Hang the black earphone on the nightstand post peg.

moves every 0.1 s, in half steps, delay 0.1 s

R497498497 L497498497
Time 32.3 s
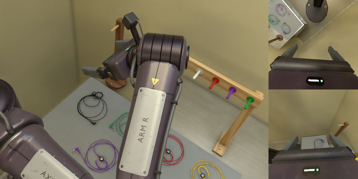C551 R494632380438557554563495577110e508616275 L395609389500600500401500484110e341539321

R497504500497502500500
R493510505494506500500
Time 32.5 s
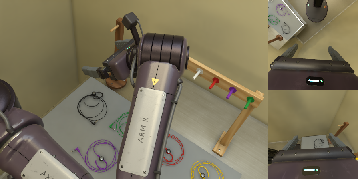C551 R494633380438558554564496577110e508616275 L395609389500600500401500484110e341539321

R486526515486512501500 L498500496
R481542526477518501500
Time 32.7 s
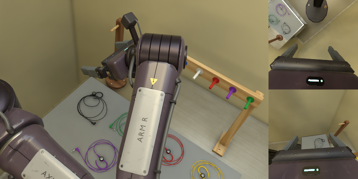C551 R493636382440560553567500574110e509616276 L395609389500600500401500484110e341539321

R477556536470526500500
R473566544467532500500
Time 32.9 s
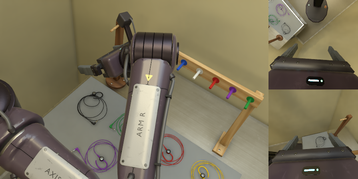C551 R491642386445566551574509567110e511616279 L395609389500600500401500484110e341539321

R473570544467536500500e527500544
R475570542466538499487e532498557
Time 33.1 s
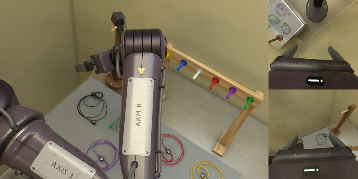C551 R488650391452572549582517555110e514617284 L395609389500600500401500484110e340539321

R475568542469538498500
R475568542470540497482
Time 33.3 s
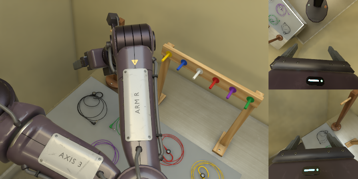C551 R486658397459578546589523540097e518616291 L395609389500600500401500484110e341539321

R478568539472542495500
R479568538474542495476
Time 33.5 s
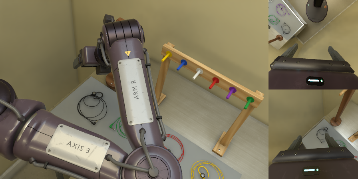C551 R483666401467584543594526523079e521614299 L395609389500600500401500484110e341539321

R480566536477542495500
R483564536477544495476
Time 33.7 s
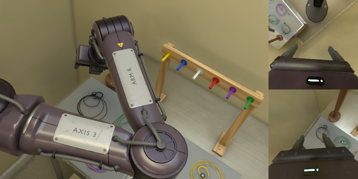C551 R481674406474588539597526505059e523612309 L395609389500600500401500484110e340539320

R484562535479546494500
R486562530480546492483
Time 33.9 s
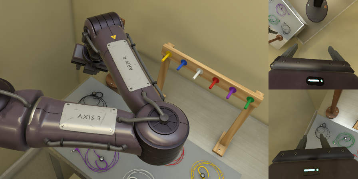C551 R480681410483592535596524486042e524612320 L395609389500600500401500484110e340539320

R487558529483546492500
R490556526486546492495
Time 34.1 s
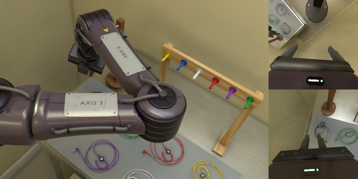C551 R479688414491595530593519467028e524612331 L395609389500600500401500484110e340539320

R492556523487546491500
R494554521488546489500
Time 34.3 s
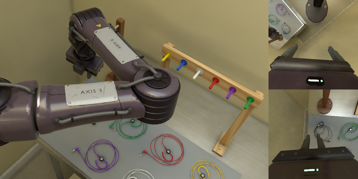C551 R478693416497596527588516455024e523613336 L395609389500600500401500484110e340539320

R497552519490546488500
R501550514491548486500e462514582
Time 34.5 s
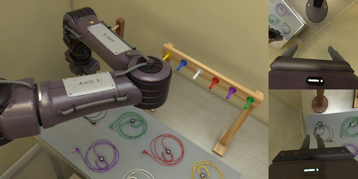C551 R478701419508597521576508436024e518616350 L395609389500600500401500484110e340539320

R503548511494548486500e462510574
R505544510497546486500e459516565
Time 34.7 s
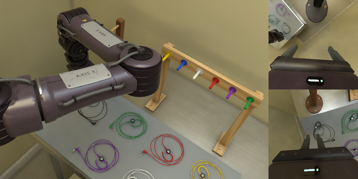C551 R478707421516597516563502422024e514617359 L395609389500600500401500484110e340540320

R506538505497542486500
R507532501498536487500
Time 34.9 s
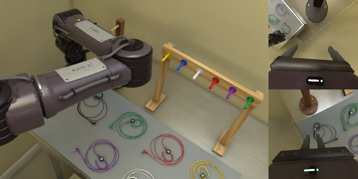C551 R479711422524597511549498413024e510619365 L395609389500600500401500484110e340539320

R507524498500526489500e470508535
R506514497500516494500e481494523
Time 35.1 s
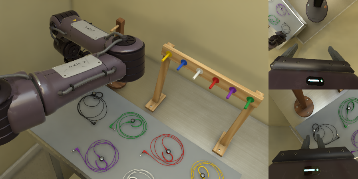C551 R480714422529595507539495408024e507620368 L395609389500600500401500484110e340539320

R503504497500508497500
R500498497501504499500
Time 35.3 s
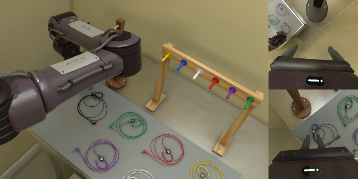C551 R481715422530595506536495407024e506619370 L395609389500600500401500484110e340539320

hold
hold
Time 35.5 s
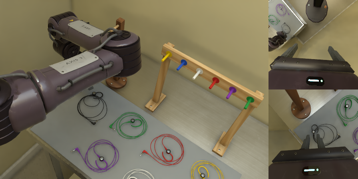C551 R481715422530595506535495407024e506619370 L395609389500600500401500484110e340539320

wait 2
R497498497
R496498496
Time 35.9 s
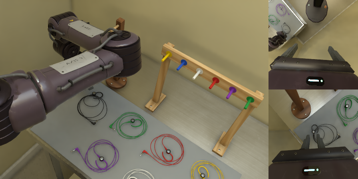C551 R481715422530595506535495407024e506619370 L395609389500600500401500484110e340539320

hold
R498496496
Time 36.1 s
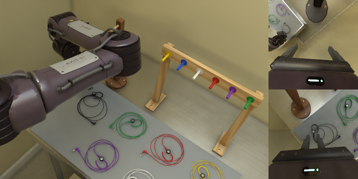C551 R481715422530595507535495407024e506619370 L395609389500600500401500484110e340539320

hold
hold
R501508499499500499500
